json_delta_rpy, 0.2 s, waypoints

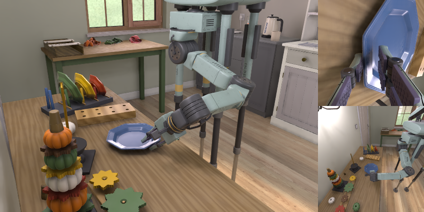R 641 252 29, 8 -70 -71, 7 -70 71, 23. Base. Camera 1159 877 499, -61 -69 -38, -75 66 0

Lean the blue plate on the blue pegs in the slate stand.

{"arm": {"rotation": {"roll": -0.1, "pitch": 0.0, "yaw": 0.0}, "grip": 0.00}}
